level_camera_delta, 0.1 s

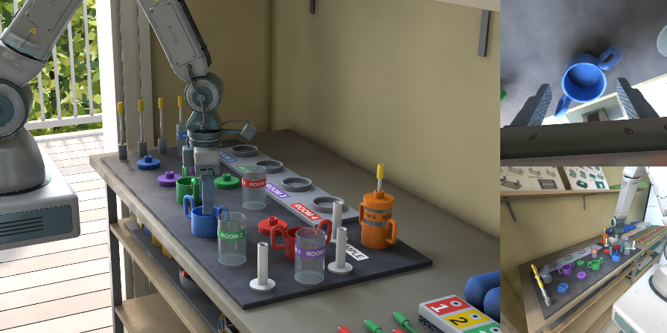R -86 573 1456, 0 100 0, 12 0 -99, 81. Base. Camera 656, 0 33 95, 100 0 0

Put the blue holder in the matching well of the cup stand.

R500528501500501500500 B500500500
